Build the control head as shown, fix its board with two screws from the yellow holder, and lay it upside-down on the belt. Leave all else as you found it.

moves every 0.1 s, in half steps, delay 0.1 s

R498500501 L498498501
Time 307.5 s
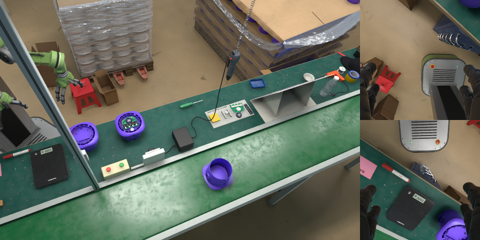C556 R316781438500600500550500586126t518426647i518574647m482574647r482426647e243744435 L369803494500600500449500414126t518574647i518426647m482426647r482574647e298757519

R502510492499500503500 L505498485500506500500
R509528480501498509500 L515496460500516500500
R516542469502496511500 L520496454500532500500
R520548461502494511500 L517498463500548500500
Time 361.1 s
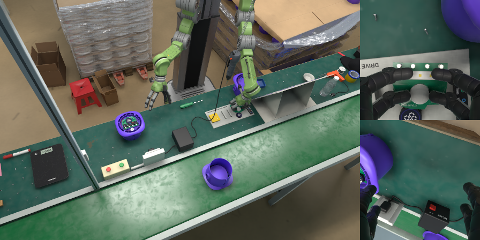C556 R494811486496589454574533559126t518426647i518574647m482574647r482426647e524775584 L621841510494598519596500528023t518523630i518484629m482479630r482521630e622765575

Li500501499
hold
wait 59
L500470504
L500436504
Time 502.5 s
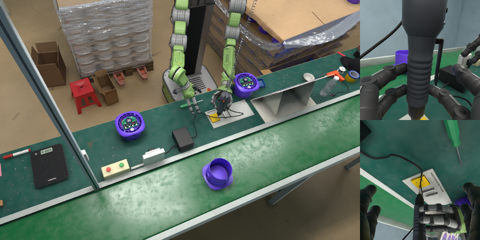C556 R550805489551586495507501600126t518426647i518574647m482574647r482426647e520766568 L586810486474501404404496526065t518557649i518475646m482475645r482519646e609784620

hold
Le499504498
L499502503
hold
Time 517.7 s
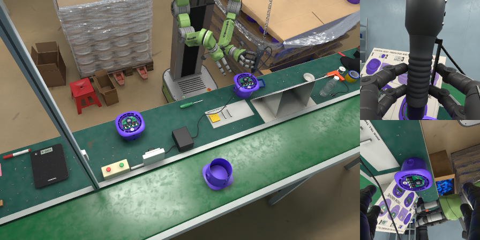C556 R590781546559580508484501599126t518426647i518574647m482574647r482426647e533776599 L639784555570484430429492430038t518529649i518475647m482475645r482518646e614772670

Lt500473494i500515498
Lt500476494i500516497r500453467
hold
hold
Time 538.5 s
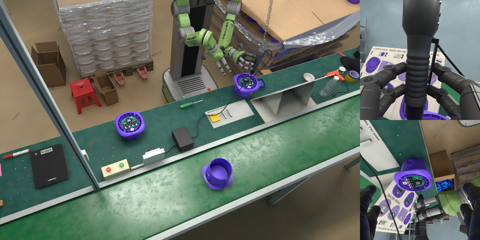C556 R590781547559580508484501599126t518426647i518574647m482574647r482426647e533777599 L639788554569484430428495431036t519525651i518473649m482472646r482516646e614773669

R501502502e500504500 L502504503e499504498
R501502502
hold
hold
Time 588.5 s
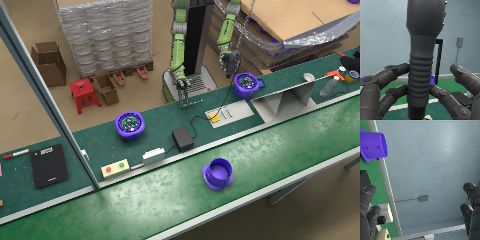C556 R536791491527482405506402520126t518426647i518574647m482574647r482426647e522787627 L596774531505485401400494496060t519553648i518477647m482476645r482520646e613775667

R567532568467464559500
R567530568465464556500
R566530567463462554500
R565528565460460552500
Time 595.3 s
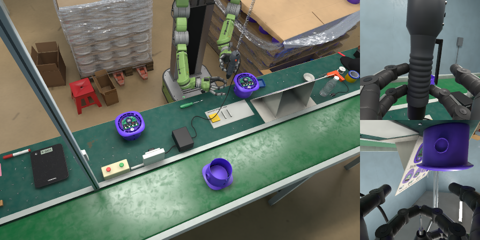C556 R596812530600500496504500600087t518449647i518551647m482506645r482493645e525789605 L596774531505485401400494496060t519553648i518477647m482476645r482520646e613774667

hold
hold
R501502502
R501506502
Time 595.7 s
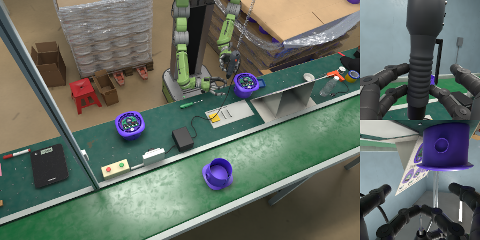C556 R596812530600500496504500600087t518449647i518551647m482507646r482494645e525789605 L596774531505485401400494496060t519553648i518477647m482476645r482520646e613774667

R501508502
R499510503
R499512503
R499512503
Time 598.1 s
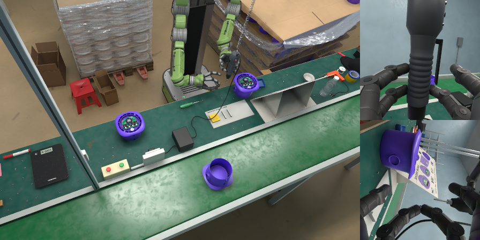C556 R586813535600500496501401516087t518449647i518551647m482507646r482494645e522787610 L596774531505485401400494496060t519553648i518477647m482476645r482520646e613774667

R500498500593500497500 L501504502
R501500497593500497500 L501510502
R501502497590500497500 L499514503
R501502494587500494500 L499514503
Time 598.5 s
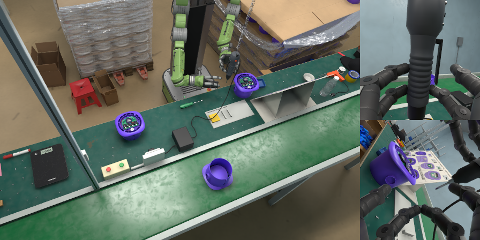C556 R586813534600500496498419441087t518449647i518551647m482507646r482494645e522785608 L596776531505485401400494496060t519553648i518477647m482476645r482520646e613776667

R500504493582500495500 L499512503
R499506491577500498500 L500514504
R500508493571500500500 L500512504
R500508493565500499500 L501512502
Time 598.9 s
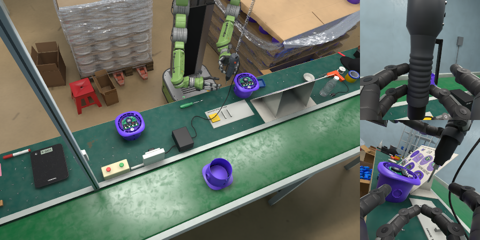C556 R586814532600500496496466406087t518449647i518551647m482507646r482494645e522783605 L596779531505485401400494496060t519553648i518477647m482476645r482520646e613777667

R500510493557500497500 L501512502
R501512494547500499500 L499514503
R518508498526500500500 L499514503
R533502500 L499514503
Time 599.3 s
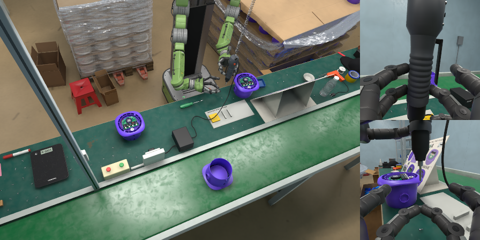C556 R587817530600500496496500400087t518449647i518551647m482507646r482494645e523782601 L596782531505485401400494496060t519553648i518477647m482476645r482520646e613779666

R539498501500500500500 L502514503
R536498501 L502514503
R527498502 L500514504
R517498501 L499512503
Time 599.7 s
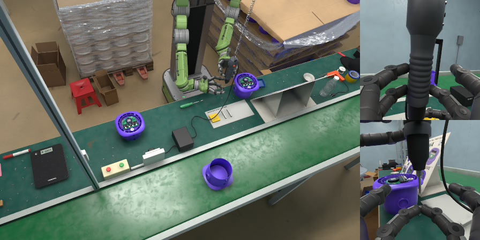C556 R595817530600500496496500400087t518449647i518551647m482507646r482494645e525782601 L596786531505485401400494496060t519553648i518477647m482476645r482520646e613780666

R508498502
hold
hold
hold
R501496502501500509500
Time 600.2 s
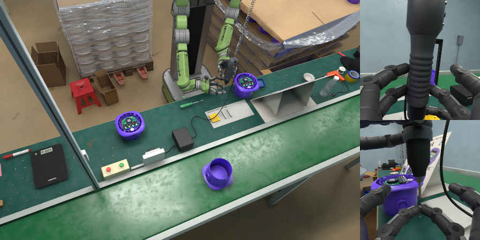C556 R596817530600500496496500400087t518449647i518551647m482507646r482494645e525782601 L596787531505485401400494496060t519553648i518477647m482476645r482520646e613781666

R504492502501500516500
R504490502500500519500
R504492502501500521500
R504492502501500521500
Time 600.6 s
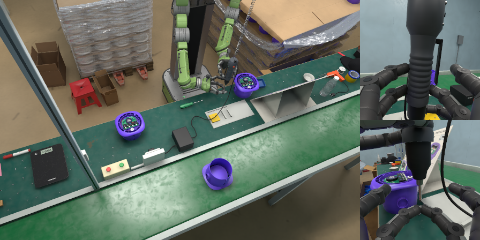C556 R596816530599512496496500400087t518449647i518551647m482507646r482494645e525780604 L596787531505485401400494496060t519553648i518477647m482476645r482520646e613781666

R504492502500500519500
R501492502499500513500
R501496502
hold
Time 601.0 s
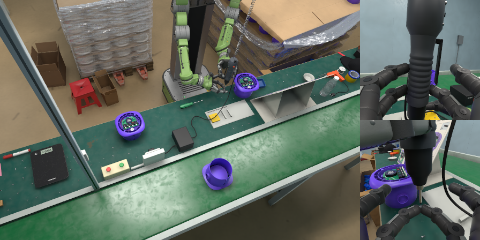C556 R597815530597522496496500400087t518449647i518551647m482507646r482494645e526779606 L596787531505485401400494496060t519553648i518477647m482476645r482520646e613781666

Re501476487
hold
hold
hold
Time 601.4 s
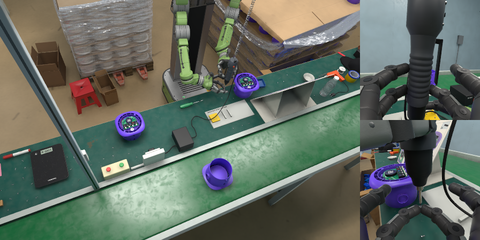C556 R597815530597523496496500400087t518449647i518551647m482507646r482494645e526778605 L596787531505485401400494496060t519553648i518477647m482476645r482520646e613781666

hold
R499498503
R499496503
R499494503
Re501480490
Re502480489
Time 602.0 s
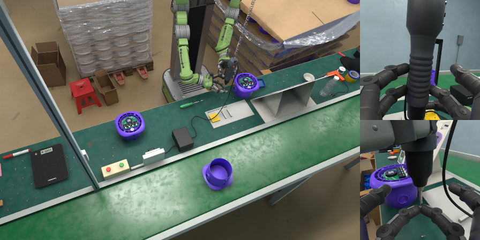C556 R597814530597523496496500400087t518449647i518551647m482507646r482494645e526778606 L596787531505485401400494496060t519553648i518477647m482476645r482520646e613781666

Re501484490
Re502488492
Re502488492
Re502488492
Re502488492
hold
hold
R500498500
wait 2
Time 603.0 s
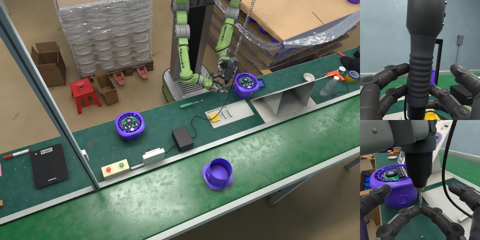C556 R597814530597523496496500400087t518449647i518551647m482507646r482494645e526777605 L596787531505485401400494496060t519553648i518477647m482476645r482520646e613781666

hold
R501496502
hold
hold
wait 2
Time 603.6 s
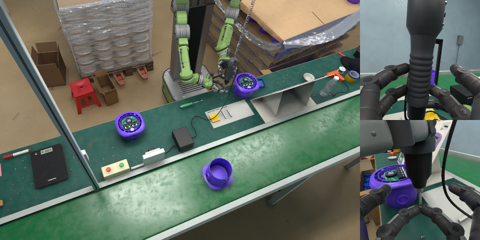C556 R597814530597523496496500400087t518449647i518551647m482507646r482494645e526777605 L596787531505485401400494496060t519553648i518477647m482476645r482520646e613781666

R501496502
hold
hold
R499498503
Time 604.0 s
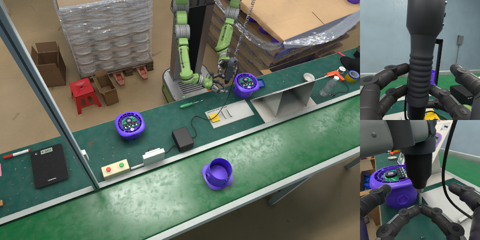C556 R597814530597523496496500400087t518449647i518551647m482507646r482494645e526777605 L596786531505485401400494496060t519553648i518477647m482476645r482520646e613781666

hold
Rm500510500r500490501
Rm500509499r500490500
Rr500491499
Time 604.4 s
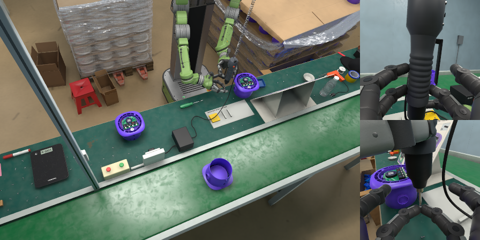C556 R597814530597523496496500400087t518449647i518551647m482509646r482492645e526777605 L596786531505485401400494496060t519553648i518477647m482476645r482520646e613781666

Rm500511500r500489500
Rm500508501r500491501
Rm500505501r500494502
hold
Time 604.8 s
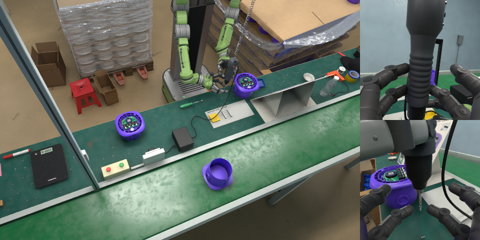C556 R597814530597523496496500400087t518449647i518551647m482521646r482479645e526777605 L596787531505485401400494496060t519553648i518477647m482476645r482520646e613781666

Rm500500501r500500501
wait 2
L499492503
L499482503
L502474503
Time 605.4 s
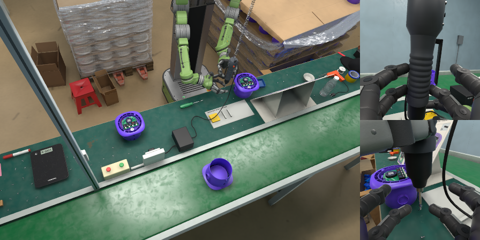C556 R597814530597523496496500400087t518449647i518551647m482521647r482478647e526777605 L596785531505485401400494496060t519553648i518477647m482476645r482520646e613780666

L509470506498496501500
L530472521501484502500
R502496503500498500500 L552480533505472504500
R507486515498492501500 L565488542506468506500
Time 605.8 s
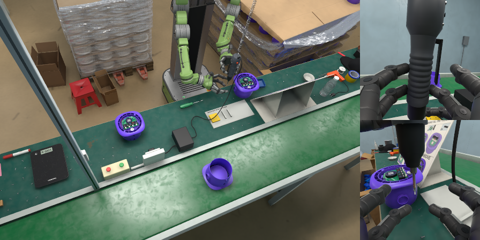C556 R597814530597523496496500400087t518449647i518551647m482521647r482478647e526777605 L603780534515487402401493485060t519553648i518477647m482476645r482520646e614775669

R513474525498486504500 L567494542504466507500
R519466533499480506500 L569498541504464507500
R519460538499476506500 L569498541504464507500
R519460538497476507500 L569498541506464506500e503496508
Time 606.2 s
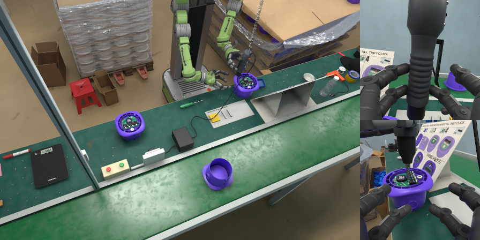C556 R600807537596526509510499401087t518449647i518551647m482521647r482479647e527774605 L618779543540493409408490461060t519553648i518478646m482476645r482520646e615770673

R521462536497476507500 L568498540506464506500e502504506
R519466533498478504500 L568500540504464507500
R514472526498484504500 L567500538504466507500e499504498
R507484515499490503500 L557504533503470505500e498506497
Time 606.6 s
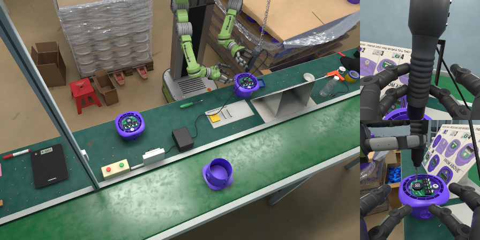C556 R604801543593530522523497403087t518449647i518551647m482521647r482479647e528772604 L632779550559498419420490441059t519553648i518478646m482476645r482520646e615770674

R502494506 L546510528500476504500e498506494
L527522516500486504500e498506494
L510526508499494503500
R501498502 L503516505
